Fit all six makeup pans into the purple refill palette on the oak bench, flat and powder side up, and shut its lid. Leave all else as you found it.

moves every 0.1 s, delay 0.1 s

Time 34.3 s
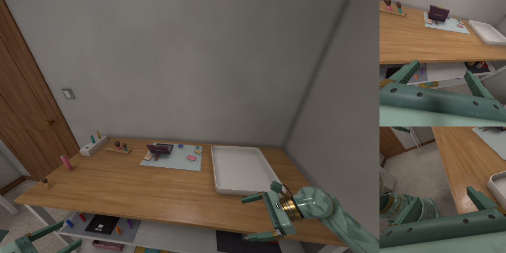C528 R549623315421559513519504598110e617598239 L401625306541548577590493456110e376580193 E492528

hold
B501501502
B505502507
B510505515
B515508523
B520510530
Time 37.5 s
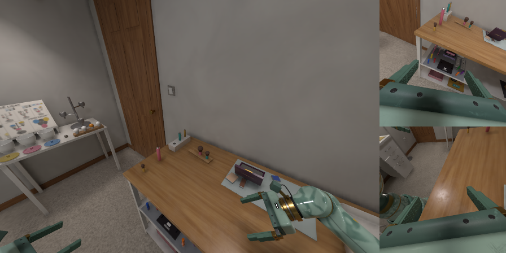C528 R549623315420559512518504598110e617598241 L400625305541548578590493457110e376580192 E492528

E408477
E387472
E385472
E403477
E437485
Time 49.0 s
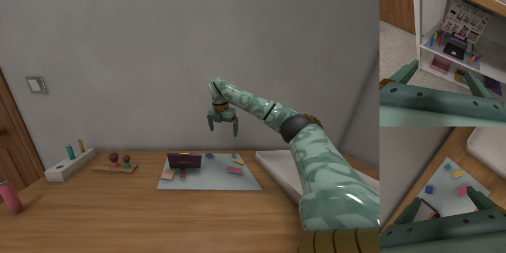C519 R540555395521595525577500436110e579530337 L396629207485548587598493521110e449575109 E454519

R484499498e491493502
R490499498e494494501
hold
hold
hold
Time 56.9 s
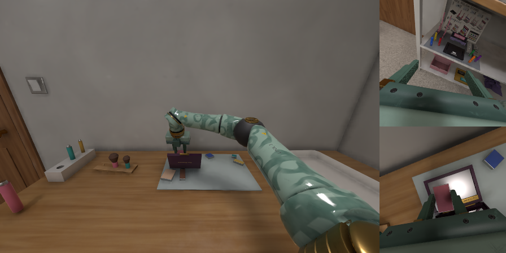C519 R487584400505595532599499489038e547535345 L396630207485548587598493521110e449575109 E454519

R496512499
R499508500
hold
R500499499
hold
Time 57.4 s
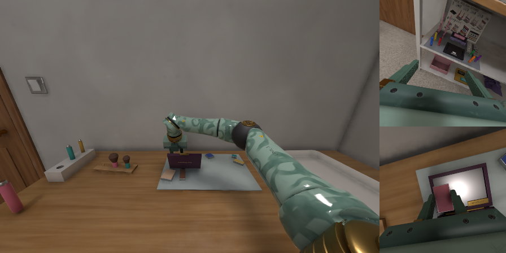C519 R484589399501595533600500497038e546538345 L396630207485548587598493521110e449575109 E454519

hold
R501500498
R501502496500500501500
R501503497
R501505499
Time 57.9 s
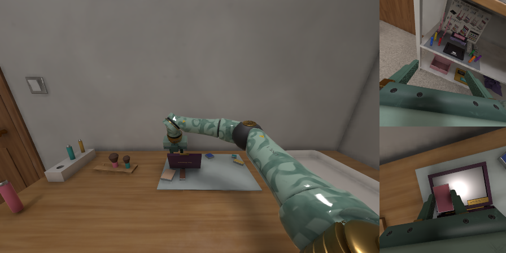C519 R484590398501595533600500497038e547538345 L396630207485548587598493521110e449575109 E454519

R500506500
R500506499
R500504499
R500502499
R499500498
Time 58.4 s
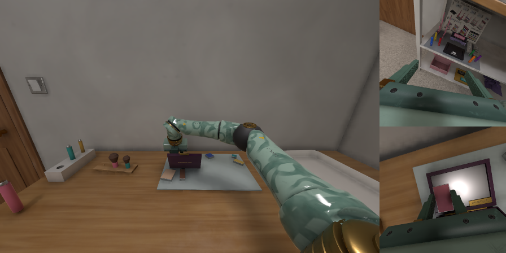C519 R484593398501595533600501497038e547539346 L396630207485548587598493521110e449575109 E454519

R498500498
hold
hold
R500500499
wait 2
R500500499500500500510
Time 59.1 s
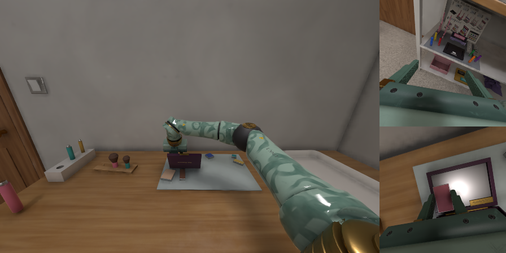C519 R483593398500594533600501497038e547540346 L396630207485548587598493521110e449575109 E454519

R500500499500500500508
hold
hold
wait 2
R500494500
R502487501500500500507
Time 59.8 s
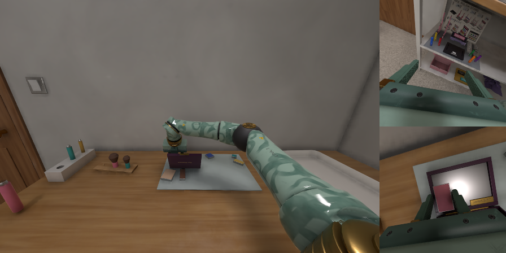C519 R483593397500595533600501497046e547540346 L396630207485548587598493521110e449575109 E454519

R508482503500497500500
R518482506499494500514
R532488510498490499500
R543495514497485499500
R548499516497483499500
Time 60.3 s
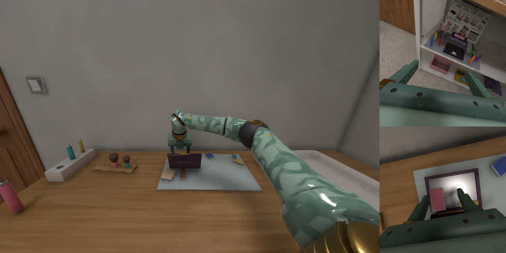C519 R491586400498595531600500505067e553537345 L396630207485548587598493521110e449575109 E454519

R549500516497483500500
R549500516497483499500
R548500516497484499503
R542503514497486499500
R534506511498488499500
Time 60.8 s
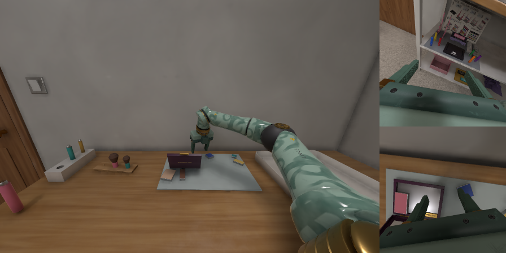C519 R516586409491596525593500536070e570539342 L396630207485548587598493521110e449575109 E454519

R520510506499493499500
R508511502500497499500
R501508500
hold
hold
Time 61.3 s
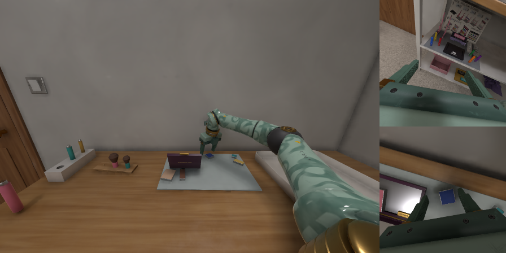C519 R525591412489597521588500547070e574541341 L396630207485548587598493521110e449575109 E454519

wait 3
R500499500
hold
hold
R500502498500500501500
R500506497
R500508498
R500508499
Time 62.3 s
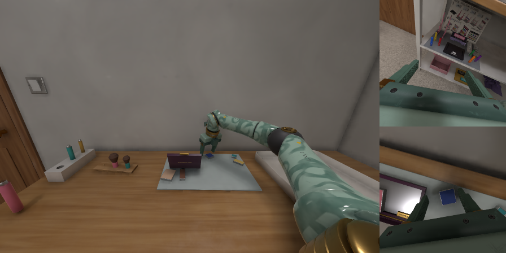C519 R525592411489597522589500546070e574542341 L396630207485548587598493521110e449575109 E454519

R500505499
hold
hold
R500499500500500500465
hold
